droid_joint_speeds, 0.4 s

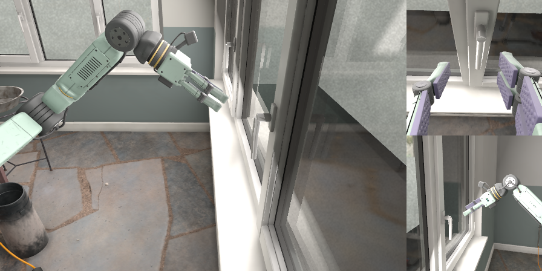R joints -83 91 50 100 97 77 -17, 769 288 1121, 81 0 -59, 1 -100 2, 60. Torso joints 587. Camera 727 -340 1366, 1 87 -49, 100 -1 1

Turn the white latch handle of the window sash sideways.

[0.01, -0.01, 0.01, -0.02, 0.03, -0.03, 0.03, 0.50, 0.000]
